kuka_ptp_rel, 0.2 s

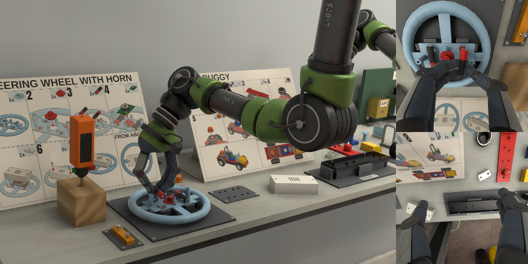R joints 0 24 84 43 -108 84, 618 -139 193, 14 5 -99, 30 -95 0, 126, tips 0 -75 146, 12 74 147, -12 74 147. L joints 24 -5 99 -39 -86 -102, 387 432 59, 0 0 -100, -21 98 0, 9, tips 0 13 145, 12 -12 146, -12 -13 146. Torso joints 735. Base. Camera -691 721 524, 90 -32 -28, -31 -95 7

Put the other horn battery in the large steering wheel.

L: PTP_REL {A1 -0.18, A2 0.04, A3 -0.55, A4 -0.05, A5 0.29, A6 0.46}
L: GRIP(0.0)
